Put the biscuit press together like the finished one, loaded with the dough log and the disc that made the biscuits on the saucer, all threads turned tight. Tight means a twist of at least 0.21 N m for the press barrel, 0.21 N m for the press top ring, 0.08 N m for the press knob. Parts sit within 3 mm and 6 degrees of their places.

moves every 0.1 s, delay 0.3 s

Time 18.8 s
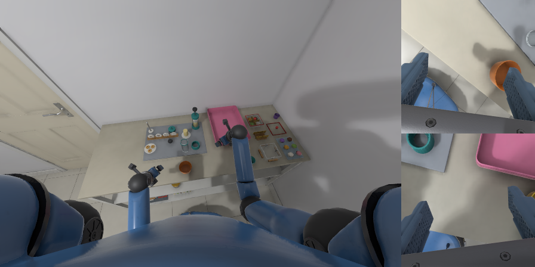C554 R537679365485591539584491553094e553651267 L436689316492588546575475561094e454646210

hold
B502498502
B509493508
B517486517
B525480524
B531475528
B534473531
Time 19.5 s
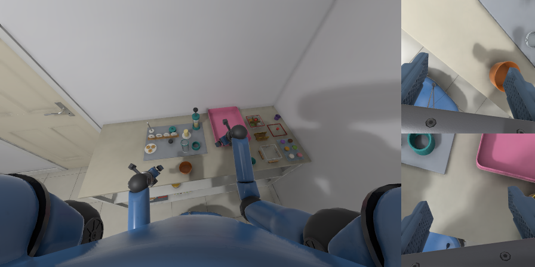C554 R538679366486591539584490553094e555651269 L436689316492588547575474561094e456647212

B534473532
B532475531
B528478527
B522483522
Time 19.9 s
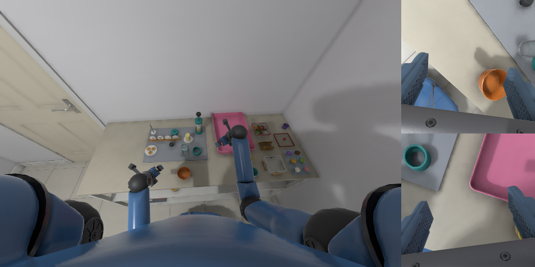C554 R537680365485591539584491553094e551651264 L435689315491588546575475562094e451646208

B515488515
hold
hold
hold
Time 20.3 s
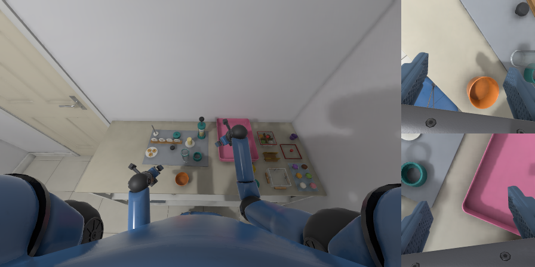C554 R537680365485591538584491553094e553651265 L435689315492588546575475562094e453646209

hold
hold
hold
hold
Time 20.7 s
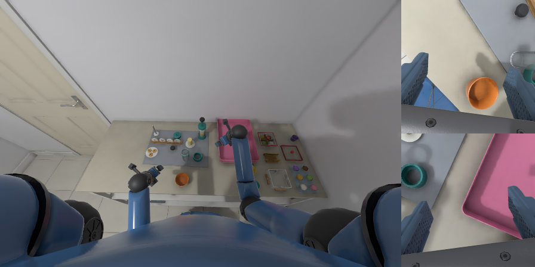C554 R537679366486591539584491553094e554651268 L436689316492588547575474561094e455646211

hold
hold
hold
hold
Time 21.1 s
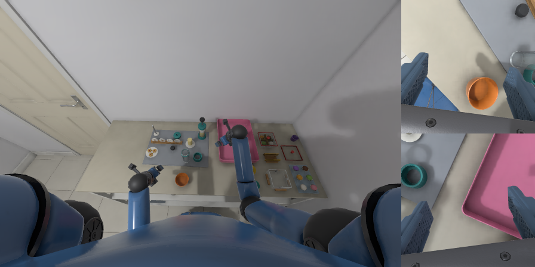C554 R537680365485591539584491553094e553651266 L435689315492588546575475562094e454646210

R500502500 L500503500
R500509501e500509500 L500509501e500509500
R501517500e500518500 L501515500e500518500
R501522500e500522500 L501521500e500522500
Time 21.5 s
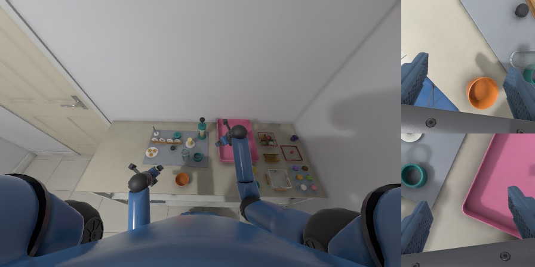C554 R537680366485591539584491553094e554651267 L436689316492588547575475561094e455646211

R500525500e500521499 L500525500e500521500
R499524500e500521499 L499525500e500520500
R499520500e500520500 L499521499e500520500
R500520500e500520500 L500520500e500520500
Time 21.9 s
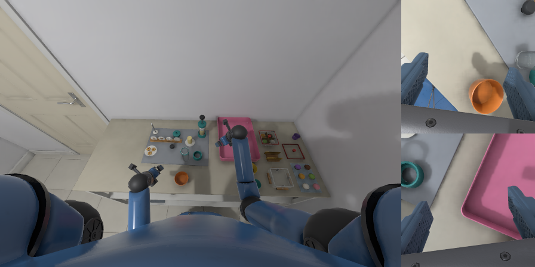C554 R537681365485591538584491553094e553650266 L436690316492588546575475561094e454645210

R500520500e500520499 L500520500e500520500
R500519500e500520500 L500519500e500520500
R500518500e500520500 L500518500e500520500
R500519500e500520500 L500519500e500520500
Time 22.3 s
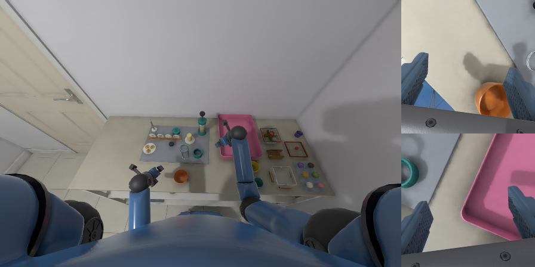C554 R537681365485591539584491553094e553650266 L435691316492588546575475561094e454645210

R500519500e500520500 L500519500e500520500
R500517500e500520501 L500517500e500520500
R500513500e500519502 L500513500e500520501
R500507500e500512501 Le500512500
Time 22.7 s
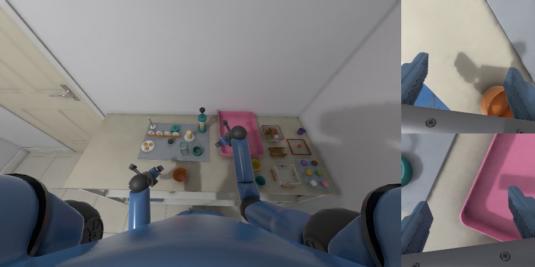C554 R537681365485591539584491553094e553650267 L436690316492588546575475561094e454645210

hold
L500500500
hold
hold
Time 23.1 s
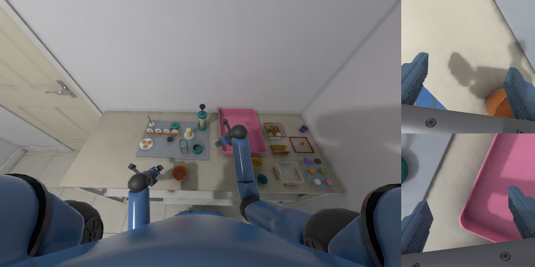C554 R537679365485591539584491553094e553651267 L435688316492588546575475561094e454646210

R494502499500498501492
R486504499501495502500
R474507498503491504500
R461510497504486506500
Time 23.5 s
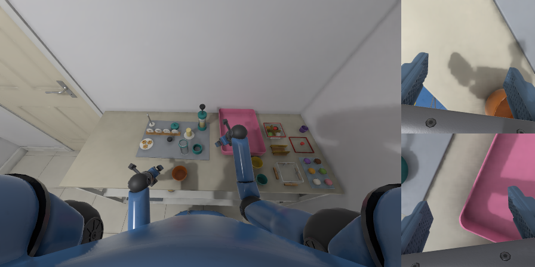C554 R536680365484591539584491554094e553651267 L435689316492588546575475561094e454646210

R449513496504482508500
R442515496505480510500
R447514495504482510500
R456511496502485509500
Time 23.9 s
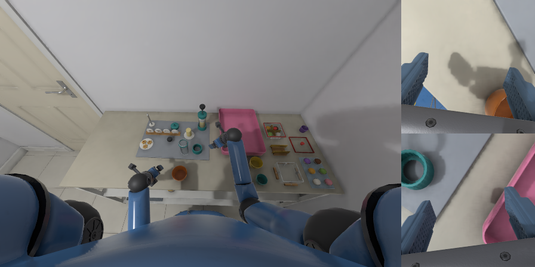C554 R516685364466586538569496572086e552652265 L435689316492588546575475561094e454646210

R469507497502489507500
R482503498502494504500
R492501499501497502500
R498500500
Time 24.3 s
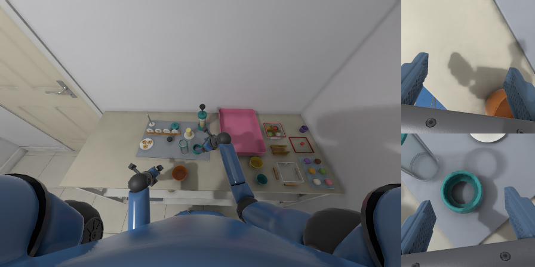C554 R500689362450580533554500584086e550651266 L436689316492588546575475561094e454646210

hold
hold
hold
R499504501
R497508502
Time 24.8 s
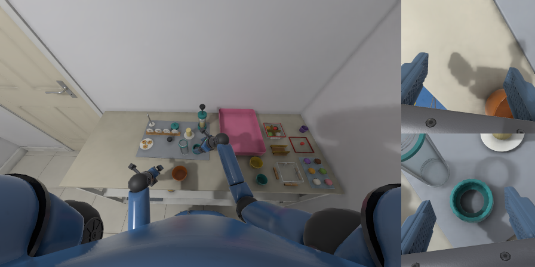C554 R498690362448579532552500585086e549651266 L435689316492588546575475561094e454646210

R495513504
R494518505499500500494
R493519505
R494518504
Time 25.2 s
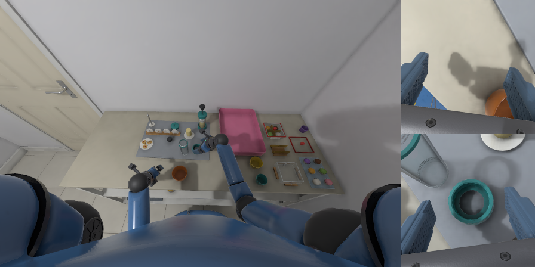C554 R497693363448579532552500585086e549651268 L435689316492588546575475561094e454646210

R495514502
R496509502
R498504501
R500501500
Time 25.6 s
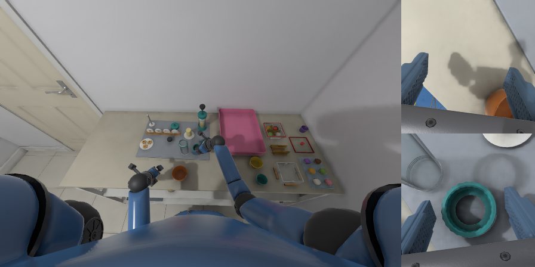C554 R494701365448580531552501585080e548650270 L436689316492588546575475561094e454646210

hold
R501500500500500500460
R500500500500500500460
R500500500500500500460
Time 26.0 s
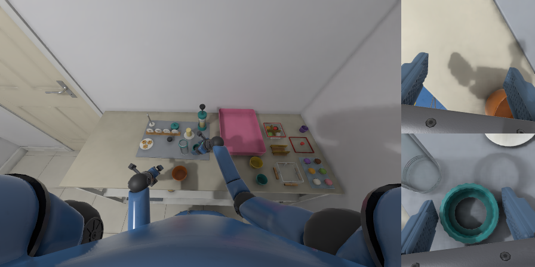C554 R493702365448580531552501585073e547650271 L435689316492588546575475561094e454646210

R500500500500500500490
R500500500500500500490
R500500500500500500490
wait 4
R500495500 L500500505499499500460
R500489500 L501499511498497500460
R501482502 L501498521497494500460
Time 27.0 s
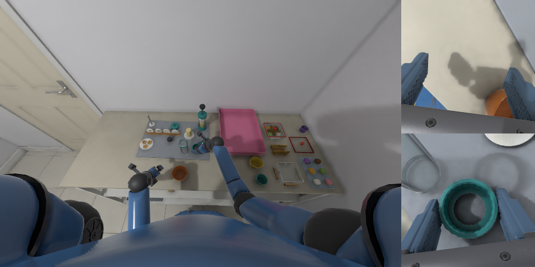C554 R493702365448579531552500585068e547650271 L435689316492588546575475561094e454646210

R502478505500501500500 L501497532496491500500
R506484514500504500500 L501496543494488500460
R510495524500507500500 L502496551492486500463
R514504534500510501500 L503496555492485501500
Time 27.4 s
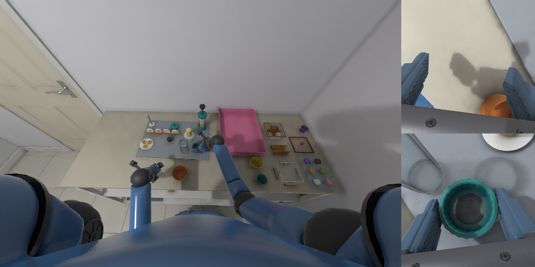C554 R494695366448580532553500585068e547650271 L436688325488590542569477569071e450651223

R518509540500512500500 L503495556493485500500
R518510538500511500500 L503494555494485499500
R515508532501509500500 L503494555495484499500
R510505522501507500500 L504494555495484498500
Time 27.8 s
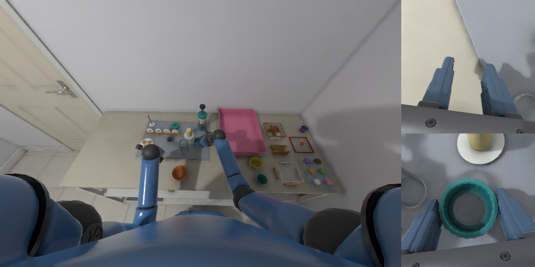C554 R499695378452579537562501578068e547646280 L437687345480594529554486583034e448654256

R505502512500504500500 L503494554495484497500
R503501505500502500500 L503494554495484496500
L504495552496484496500
L504496545497486497500
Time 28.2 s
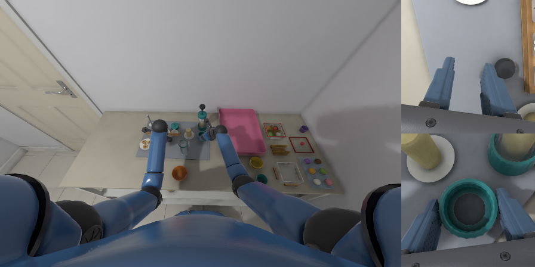C554 R504699390457579543572501570068e546643287 L438684370477596515531493595034e449645287

L503496536497489498500
L502497524498493498500
L501499513500496499500
L500500505
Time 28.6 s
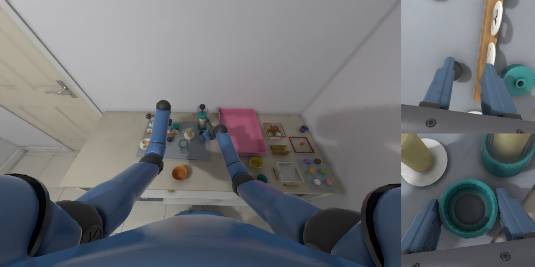C554 R505699391457579544572501569068e546642287 L440682392480598503509499600034e450626312

L500499501500500500500
R500499500
L500500500
hold
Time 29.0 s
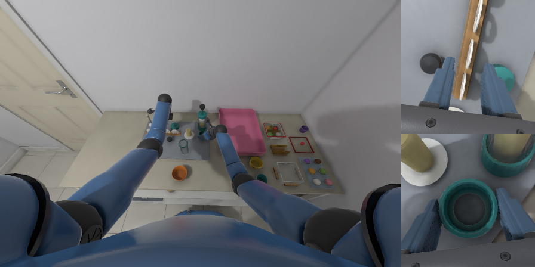C554 R505699391457579544572501569068e546643287 L440682397480598500503500600034e450621317

R500500500 L500501500
R500503500500500499500 L500504500
R500506499 L499509501500500499500
R499507499 L498515501
